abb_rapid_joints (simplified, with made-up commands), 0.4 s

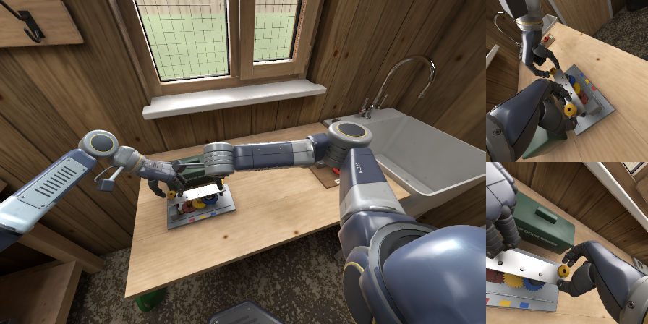R joints 26 89 -91 103 51 -89 91, 505 -71 91, 0 0 -100, 98 -22 0, 35, tips 15 22 124, 24 72 126, 6 72 125, -10 40 66, -21 39 59. L joints 37 80 -79 76 109 -78 -59, 506 95 91, 0 0 -100, 9 100 0, 35, tips 15 -21 124, 23 -72 125, 6 -72 125, -10 -41 65, -21 -39 59. Torso joints 529. Base. Head -18 43. Camera 113 -25 555, 69 -23 -69, -31 -95 0
T_ROB_R: MoveAbsJ [25.9,88.6,-91.2,103.2,51.1,-89.1,90.6], v10, fine, tool0;
T_ROB_R: g_MoveTo 35.1;
T_ROB_R: Set_thumb [15.1,21.7,124.2];
T_ROB_R: Set_index [23.6,71.9,125.7];
T_ROB_R: Set_middle [6.4,71.8,125.5];
T_ROB_R: Set_ring [-9.6,39.8,65.6];
T_ROB_R: Set_little [-21.5,39.0,59.1];
T_ROB_L: MoveAbsJ [36.6,79.9,-78.9,75.8,108.8,-78.2,-59.0], v10, fine, tool0;
T_ROB_L: g_MoveTo 35.5;
T_ROB_L: Set_thumb [15.0,-21.4,124.2];
T_ROB_L: Set_index [23.4,-71.7,125.2];
T_ROB_L: Set_middle [5.8,-72.1,125.2];
T_ROB_L: Set_ring [-9.7,-40.5,64.8];
T_ROB_L: Set_little [-21.0,-39.2,59.2];
Set_torso [528.9];
Set_base [0.0,0.0,0.0];
Set_head [-18.2,43.5];

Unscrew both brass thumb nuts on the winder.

T_ROB_R: MoveAbsJ [18.9,88.1,-90.9,98.0,52.2,-100.5,105.0], v80, fine, tool0;
T_ROB_R: g_MoveTo 5.7;
T_ROB_R: Set_thumb [14.9,26.9,123.6];
T_ROB_R: Set_index [23.8,61.6,126.0];
T_ROB_R: Set_middle [6.4,62.3,125.8];
T_ROB_R: Set_ring [-9.6,39.8,65.1];
T_ROB_R: Set_little [-21.3,39.0,59.2];
T_ROB_L: MoveAbsJ [30.7,80.2,-77.5,66.8,112.0,-88.2,-75.2], v100, fine, tool0;
T_ROB_L: g_MoveTo 6.2;
T_ROB_L: Set_thumb [15.1,-30.2,123.4];
T_ROB_L: Set_index [23.6,-64.4,124.6];
T_ROB_L: Set_middle [6.6,-65.2,124.4];
T_ROB_L: Set_ring [-9.8,-40.4,66.3];
T_ROB_L: Set_little [-20.8,-39.5,59.0];
